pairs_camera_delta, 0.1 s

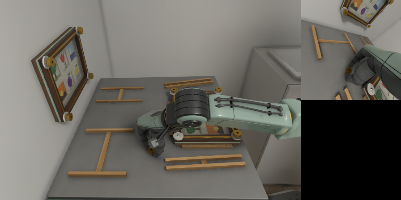R 3 150 663, 2 80 60, -62 -46 64, 17, tips 19 30 148, 20 82 150, 8 52 89, -14 48 80. Base. Camera 1306, -4 -81 -58

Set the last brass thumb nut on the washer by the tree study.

position x=+0 y=+0 z=+0 grip=-4 thumb thumb_x=+0 thumb_y=+3 thumb_z=+0 index index_x=+0 index_y=-3 index_z=+0 middle middle_x=+0 middle_y=+0 middle_z=+0 ring ring_x=+0 ring_y=+0 ring_z=+0
